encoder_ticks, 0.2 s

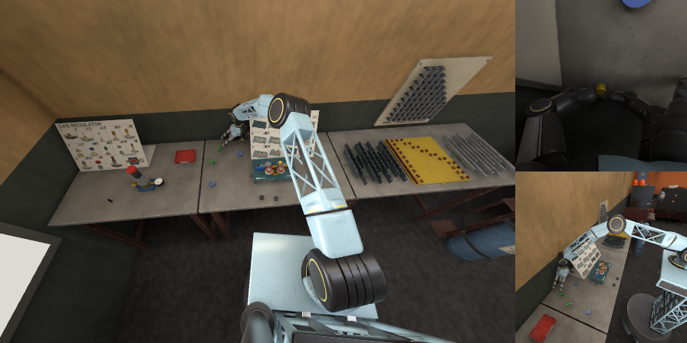R joints -14 72 26 60 -41 43 -59, 895 397 869, 22 5 -97, -30 95 -2, 16, tips 0 -21 158, 30 124 157, 0 19 160, -30 125 157. Torso joints 631. Base. Camera 12 209 1770, 56 4 -83, 7 -100 0
1888,2872,2342,2733,1586,2534,1375,16,0,-21,158,30,124,157,0,19,160,-30,125,157,631,0,0,2048

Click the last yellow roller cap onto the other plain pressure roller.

1886,2878,2340,2730,1584,2529,1376,17,0,-21,158,30,125,158,0,19,160,-30,125,157,631,0,0,2048
